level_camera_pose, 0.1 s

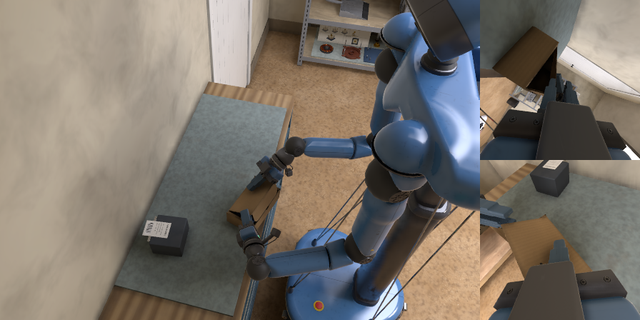R 46 1224 850, -70 60 -38, -48 -1 88, 0. L 25 1206 716, -15 22 96, -36 -92 16, 18. Base. Camera 1336, 0 78 62, 100 0 0
R512806462430560462452499588000 L506802429485522596464408516018 B500500500

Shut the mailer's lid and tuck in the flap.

R512808462431562462452500588000 L506801428485522596464408515017
